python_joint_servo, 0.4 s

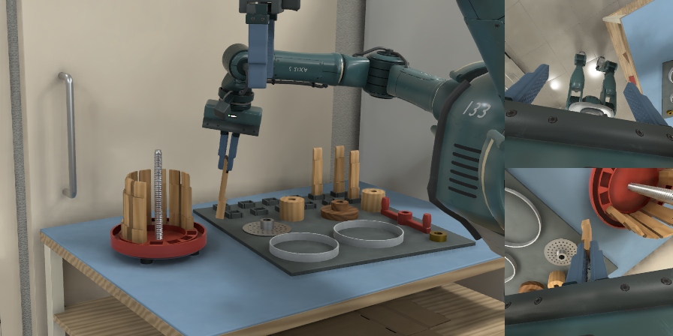R joints 105 65 -99 89 -94 90 -70, 507 -425 178, 14 -12 -98, 99 6 14, 6. L joints 151 25 -119 86 -38 98 -130, 397 125 415, 0 0 -100, 0 -100 0, 110. Torso joints 395. Base. Camera 326 1071 508, 8 -97 -22, -100 -9 2
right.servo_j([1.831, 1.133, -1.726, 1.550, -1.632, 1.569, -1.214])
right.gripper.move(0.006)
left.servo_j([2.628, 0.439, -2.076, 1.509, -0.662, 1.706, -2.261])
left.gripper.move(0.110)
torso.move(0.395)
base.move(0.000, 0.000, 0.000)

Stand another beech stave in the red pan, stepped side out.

right.servo_j([1.773, 0.961, -1.715, 1.415, -1.634, 1.515, -1.260])
right.gripper.move(0.000)
